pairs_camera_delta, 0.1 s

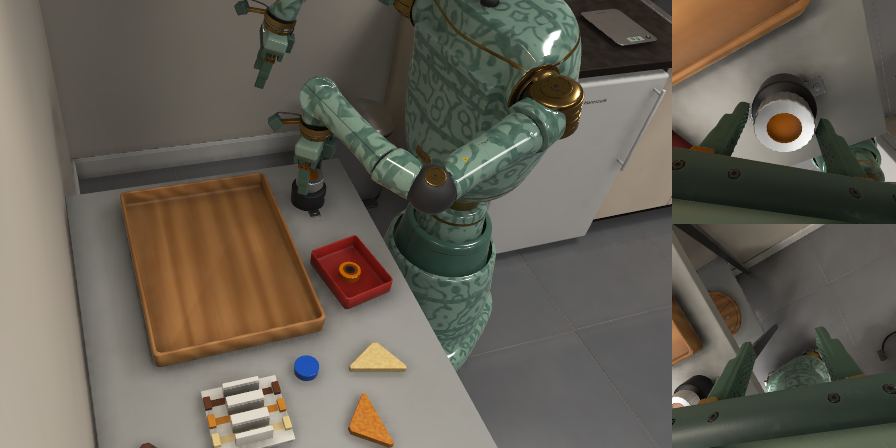R -173 -343 1562, -38 68 63, -11 -71 70, 66. L -56 -101 1481, -12 71 70, 32 -64 70, 74. Base. Camera 1891, 12 -71 -70

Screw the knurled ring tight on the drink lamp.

R: position x=+0 y=+0 z=+0 | L: position x=+0 y=-1 z=+0 rotation rx=+1.5 ry=-8.8 rz=-8.7
